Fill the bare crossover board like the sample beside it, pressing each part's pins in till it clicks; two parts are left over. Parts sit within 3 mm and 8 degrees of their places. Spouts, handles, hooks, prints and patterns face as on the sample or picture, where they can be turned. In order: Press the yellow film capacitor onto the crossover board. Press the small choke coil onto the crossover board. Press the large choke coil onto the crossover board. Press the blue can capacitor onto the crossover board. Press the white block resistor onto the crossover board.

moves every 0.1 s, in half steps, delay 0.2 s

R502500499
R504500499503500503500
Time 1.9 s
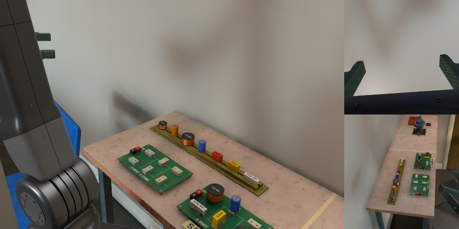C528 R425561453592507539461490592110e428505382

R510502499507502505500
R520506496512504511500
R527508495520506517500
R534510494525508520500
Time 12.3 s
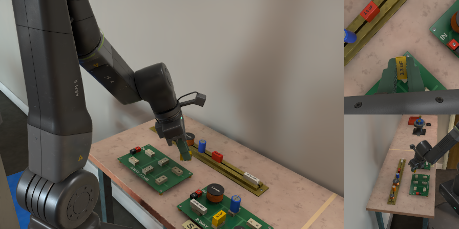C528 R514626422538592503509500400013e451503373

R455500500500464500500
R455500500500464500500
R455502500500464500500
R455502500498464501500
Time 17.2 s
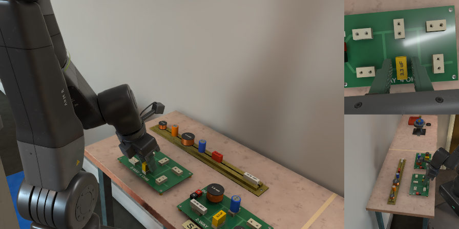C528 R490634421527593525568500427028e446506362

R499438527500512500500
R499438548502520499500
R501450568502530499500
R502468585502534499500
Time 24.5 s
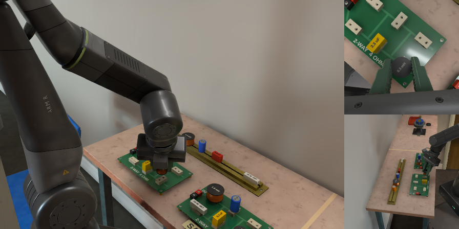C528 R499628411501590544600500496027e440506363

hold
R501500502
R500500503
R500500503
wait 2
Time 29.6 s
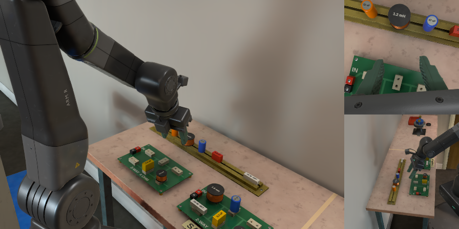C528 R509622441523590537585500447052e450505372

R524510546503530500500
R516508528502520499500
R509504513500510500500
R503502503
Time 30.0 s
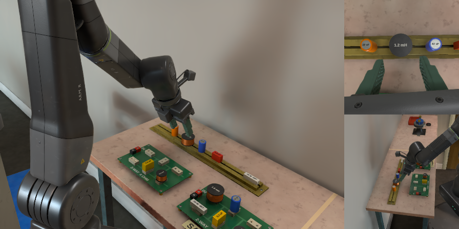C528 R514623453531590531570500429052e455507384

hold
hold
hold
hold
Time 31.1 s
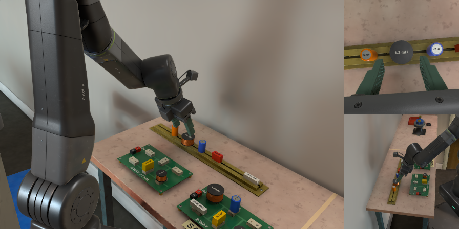C528 R515624453532590530568500427052e456507384

R510532512502500499500
R515540514
R513538512
R511532509500500500460
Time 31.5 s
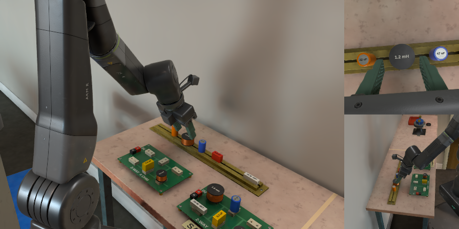C528 R517629455532590530568500427052e458508389

R508520506499500498460
R505510503500500500460
R501504502500500500460
R500504500500500500490
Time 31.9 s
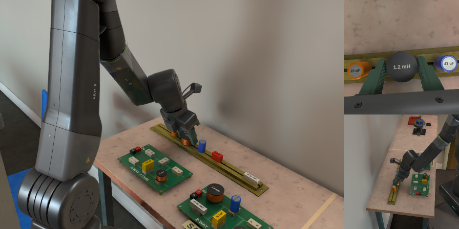C528 R519635457533590530568499427041e463510397

R499504498500500500490
R499504498500500500490
hold
hold
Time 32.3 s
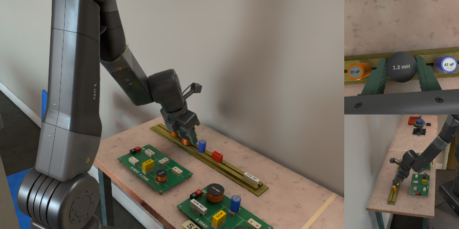C528 R519635458533590530568499427041e463510398

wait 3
R500492500
R497480497
R481466490
R460460479
R437466464
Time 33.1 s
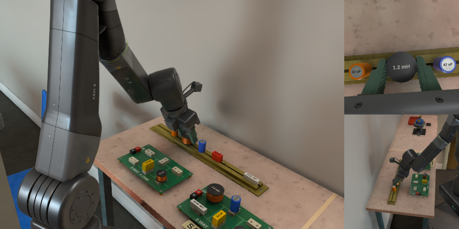C528 R519633457533590529568499427041e462510396

R422476456
R417486453
R418496454501500502500
R432504461
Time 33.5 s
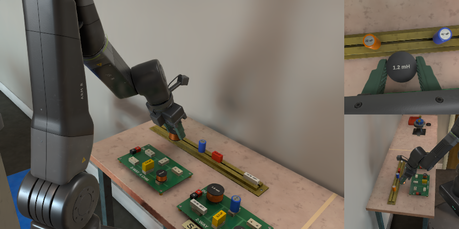C528 R505626449533590530568499427041e452506378

R447508469
R469508482
R486508493
R496506498500500500500
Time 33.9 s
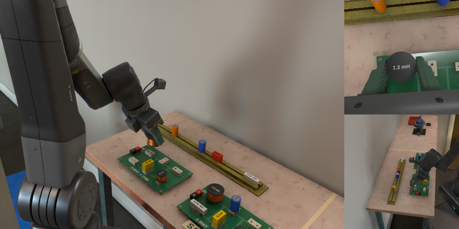C528 R491627441533590530568500427041e449505369

hold
hold
hold
hold
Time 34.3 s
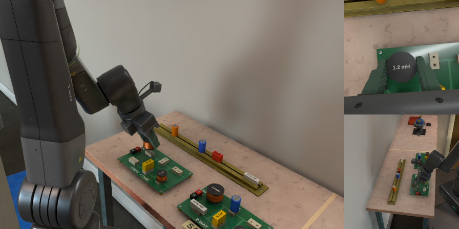C528 R491628441533590530568500427041e449505369

hold
R500500503
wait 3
R502506499
R502514499
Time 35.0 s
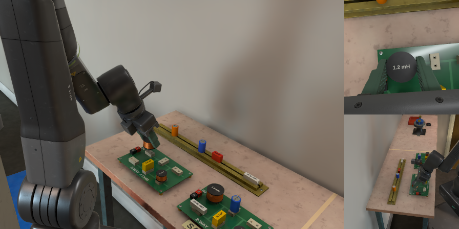C528 R491628441533590530568500427041e449505370

R499516498
R499516498
R500518500
R501518502
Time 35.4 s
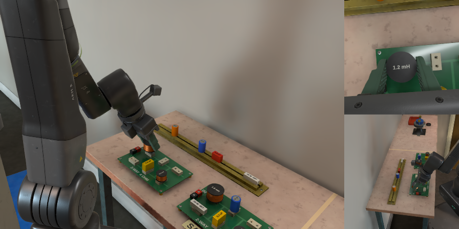C528 R491631441533590530568500427041e450506374

R505520503
R505522503
R507526505
R507530505498500501500
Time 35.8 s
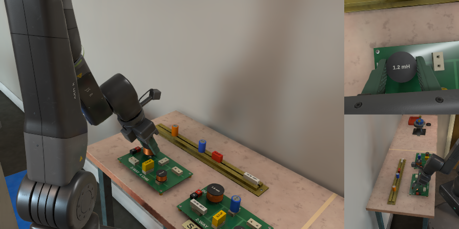C528 R491633441533589530568499427041e451506378

R501502504498500501500
R503502503498500501500
hold
hold
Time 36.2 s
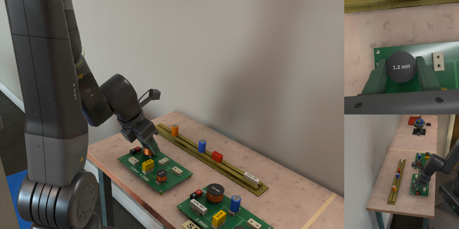C528 R491633441534589531568500427041e451506377

hold
R500500503
hold
hold
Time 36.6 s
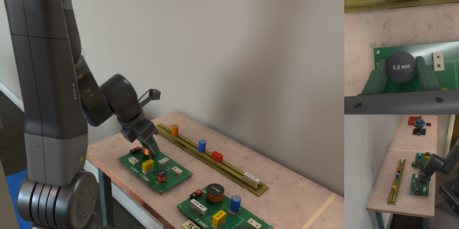C528 R491633441533589531568500427041e451506377

R498496501
hold
hold
R498496501500500500511
hold
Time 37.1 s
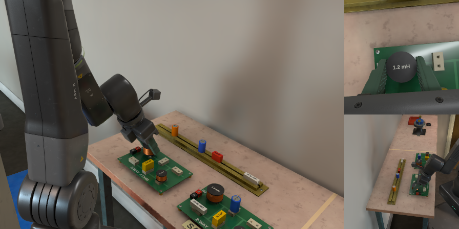C528 R491633441533589531568500427041e451506377

hold
hold
hold
hold
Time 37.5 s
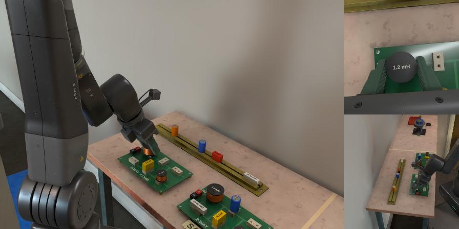C528 R490633441534589531568500427052e450506376

hold
hold
R502494499
R504484499500502500484
R517470501500508500500
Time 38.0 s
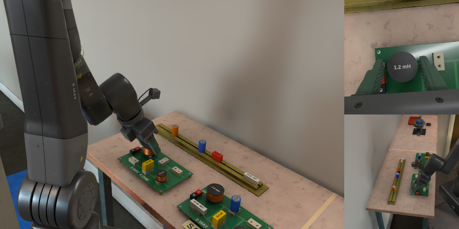C528 R490633441533589530568500427052e450506376

R532460504500514500500
R551462504498522501500
R565470505498530501500
R573482505499534498500
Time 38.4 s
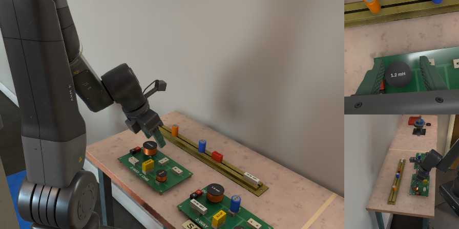C528 R497625442536589527560500420036e449505371

R576488506499534498500
R575494507500532500500
R572498507500532500500
R561502506500528500500
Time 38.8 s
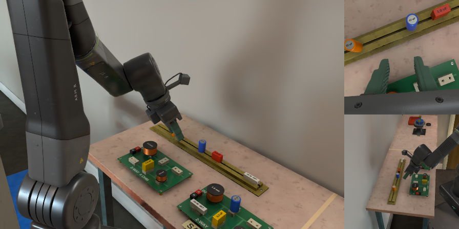C528 R514622443541590517538500408036e453506379

R544504505500520500500
R525504502499512498500
R511502501499506498500
R504500502
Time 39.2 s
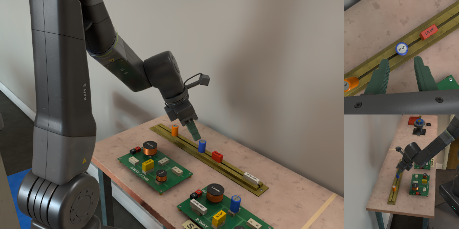C528 R524623444542590510523500403036e458507387

hold
hold
hold
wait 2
R499500498
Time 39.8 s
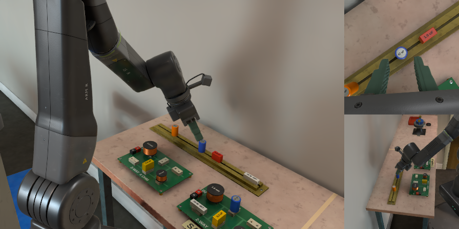C528 R524623445543590509522499403036e458508387

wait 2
R499498498
hold
R499500498
R503508500
R507518502
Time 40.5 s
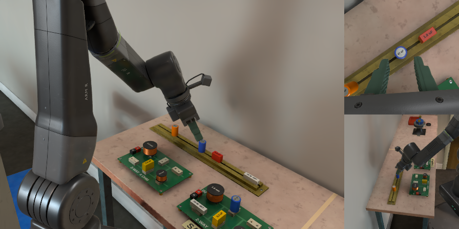C528 R524623444543590509522499403036e458507387

R514530504
R520540504503500500500
R520538504
R514530504500500500464
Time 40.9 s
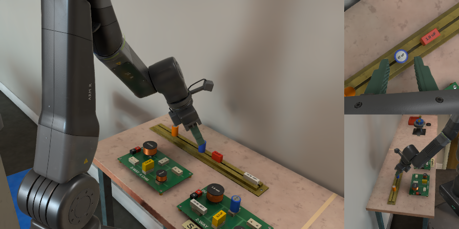C528 R527629445543590510522500403036e462509393

R508520501
R504510499
R502504499
hold
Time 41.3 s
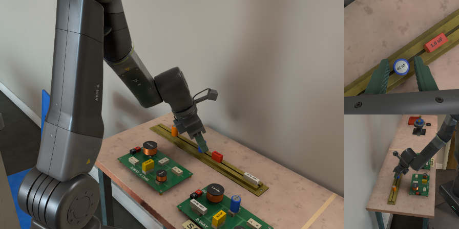C528 R530634446543590510522500403029e466511397

hold
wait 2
R498488501
R497476500502496499500
R490470495502486499500
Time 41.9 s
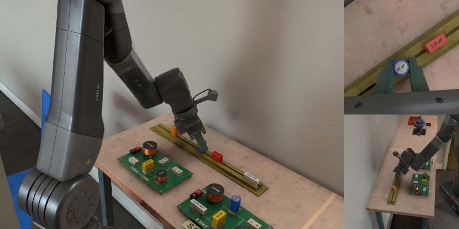C528 R530634446543590510522500403020e465511397

R484472490500476500500
R478478490500468500500
R475486490500462500500
R474490488500462500500
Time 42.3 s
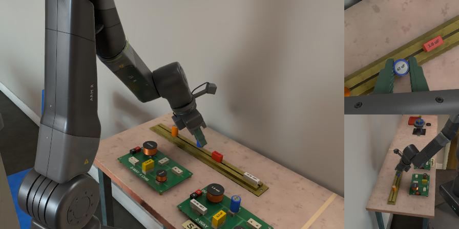C528 R527628445541590517538501408020e461508389

R474492488500462500500
R474492488500462500500
R473494487498462501500
R473496487498462501500
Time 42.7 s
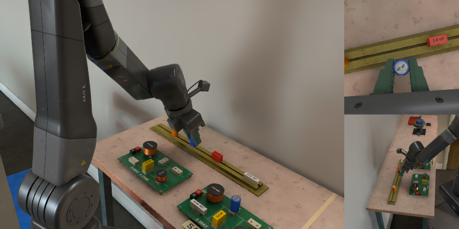C528 R521626442534590529563501423020e457507381

R474496488500462500500
R474496488500460500500
R474496488499460498500
R472496489499462498500
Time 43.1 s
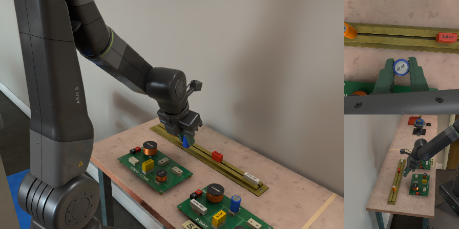C528 R516625439526590536581501441020e454506377

R473498487498462501500
R473498487498460501500
R473498487500460500500
R473500487500462500500
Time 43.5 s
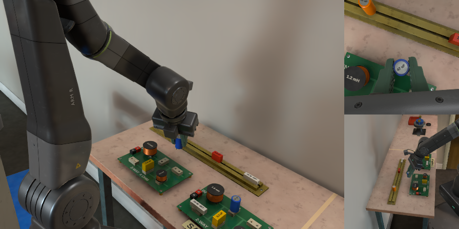C528 R510625436513590542596500470020e451505372

R474502488500462500500
R474502488500462500500
R474504488500462500500
R477506488500466500500
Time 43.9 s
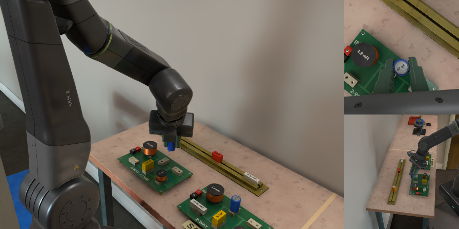C528 R504625433500590544600500499020e450505370

R481508490500472500500
R489506494500480500500
R495504497498490501500
R497502500498496501500
